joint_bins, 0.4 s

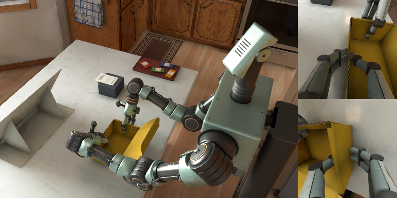R joints 22 -7 89 19 -109 99, 524 -100 950, 0 41 -91, 0 -91 -41, 18, tips 0 -21 145, 12 15 145, -12 15 145. L joints 37 -6 58 44 -93 10, 593 9 967, -4 -75 -66, -100 -2 8, 0, tips 0 10 144, 12 -4 145, -12 -4 146. Torso joints 814. Base. Camera 58 787 2073, 27 -69 -67, -91 -41 4

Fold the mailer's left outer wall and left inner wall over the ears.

129 117 127 100 125 123 41 128 127 128 128 128 128 128 128 128 128 128 128 128 128 128 0 128 128 128 128 128 128 128 128 128 128 128 128 128
